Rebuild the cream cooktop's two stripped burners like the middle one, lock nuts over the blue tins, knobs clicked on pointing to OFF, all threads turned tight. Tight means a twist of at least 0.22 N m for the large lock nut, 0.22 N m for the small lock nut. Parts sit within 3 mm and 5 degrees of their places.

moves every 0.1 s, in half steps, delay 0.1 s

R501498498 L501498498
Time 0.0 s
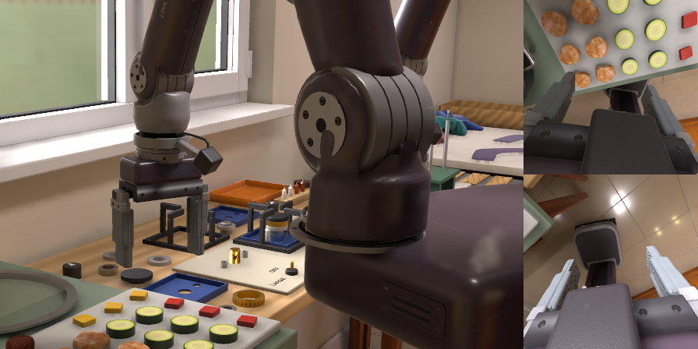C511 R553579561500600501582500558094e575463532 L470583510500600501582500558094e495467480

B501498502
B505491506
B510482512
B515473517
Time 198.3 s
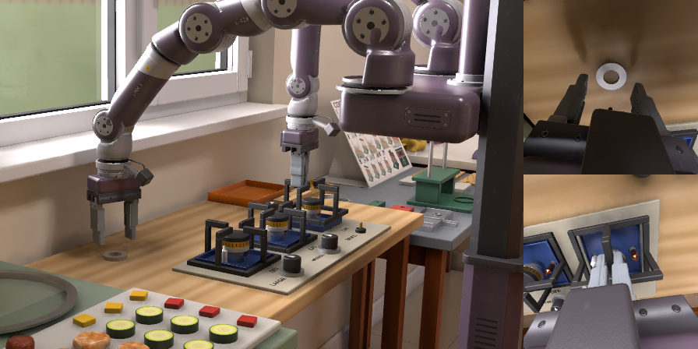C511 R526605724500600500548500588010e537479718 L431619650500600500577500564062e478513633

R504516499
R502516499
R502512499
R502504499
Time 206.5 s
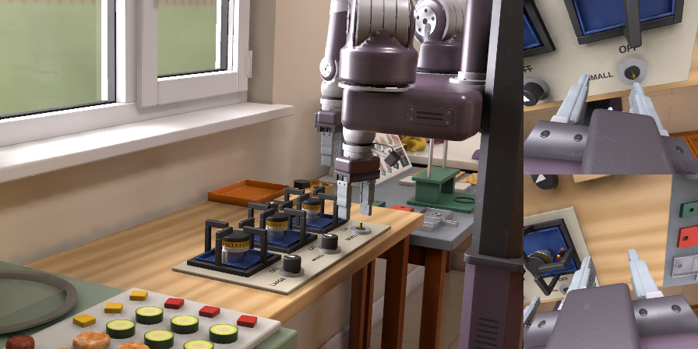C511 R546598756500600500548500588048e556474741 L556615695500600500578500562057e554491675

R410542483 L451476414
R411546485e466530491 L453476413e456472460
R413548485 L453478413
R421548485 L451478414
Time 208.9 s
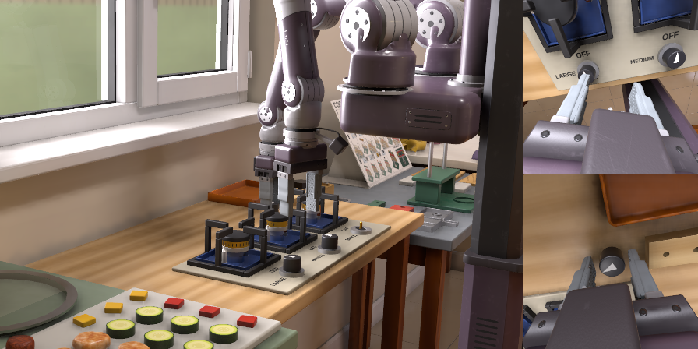C511 R512625751500600500548500588048e534504734 L522600642501600501578499562057e518473646

hold
hold
hold
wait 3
R501498498500500500460
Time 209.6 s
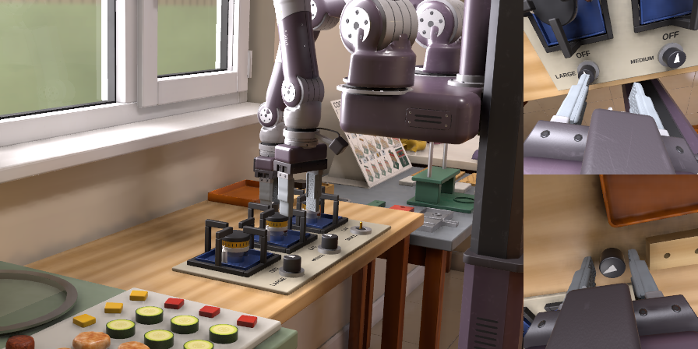C511 R512625751500600500548500588048e534505734 L522600642501600501578499562057e518473646

R501498498500500500460
R501498498500500500467
hold
R503492497
R505470496500504500500
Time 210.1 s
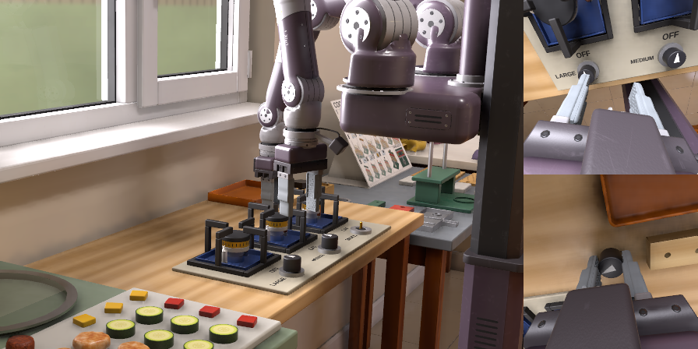C511 R512625751500600500548500588032e534505734 L522600642501600501578499562057e518473646

R510448491500512500500
R528438474500532500500
R546438456500550500500
R556440447499560498500
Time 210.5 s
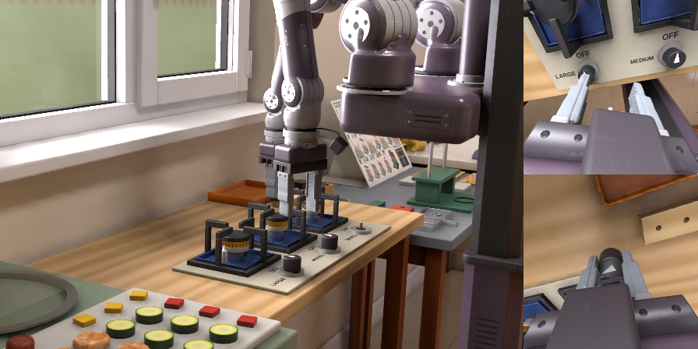C511 R516615747499600500562500578032e536495732 L522600642501600501578499562057e518474646

R559442444499564498500
R561442444499566498500
R561446444499568498500
R561454444499568498500
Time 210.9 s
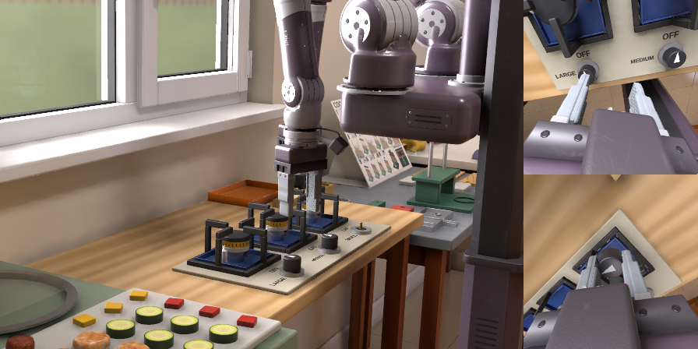C511 R528603735499600501591500541032e540479727 L522600641501600501578499562057e517474646

R561466444499568498500
R561482444499568498500e510478476
R561494444499568498500e504492478
R561498444500566500500e500500479
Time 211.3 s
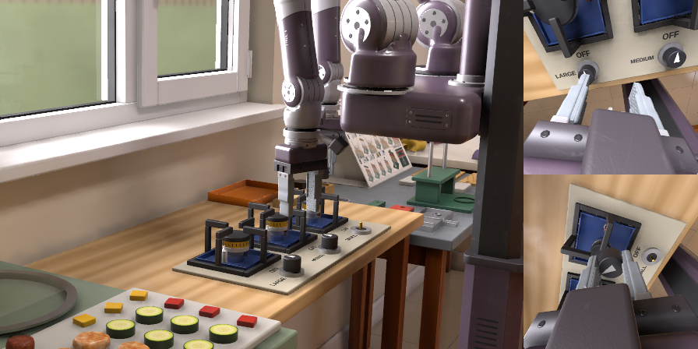C511 R541597723500600500600500491032e544471721 L522600641501600501578499562057e517474646

R561502444500566500500e497508480
R562512445500566500500e490522480
R556528449500562500500e480542481
R545552459500550500500
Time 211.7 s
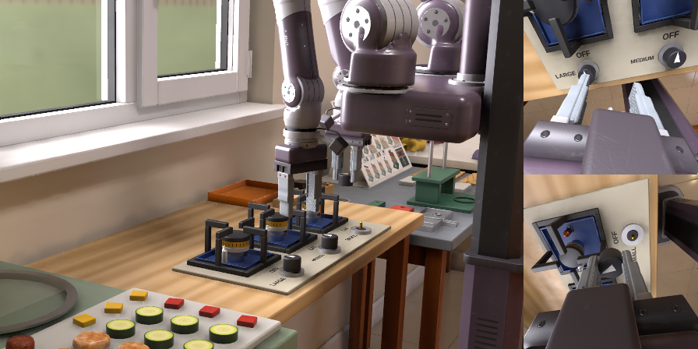C511 R553599711500600500584500445032e543473716 L522600641501600501578499562057e517474646

R535570468500538500500
R525570477500528500500
R519556484501518502500
R512528490501510502500
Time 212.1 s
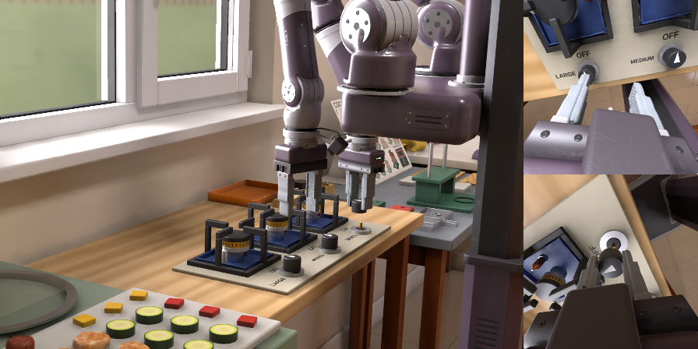C511 R560614705501600500566499425032e537490714 L522600641501600501578499562057e518473645

R505506496
hold
hold
R502504499
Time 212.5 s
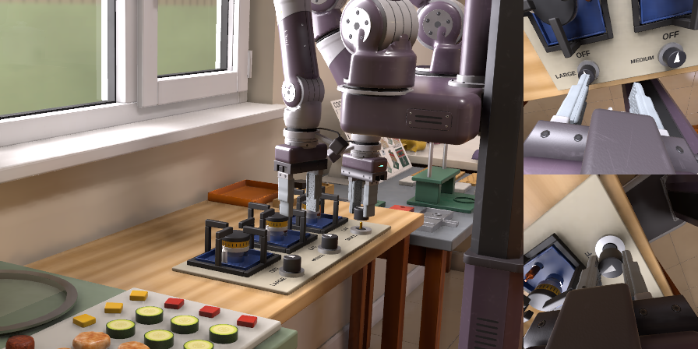C511 R561616704500600500564500423032e536495713 L522600641501600501578499562057e518474645

R502510501
R502516501
R500520500
R501518498
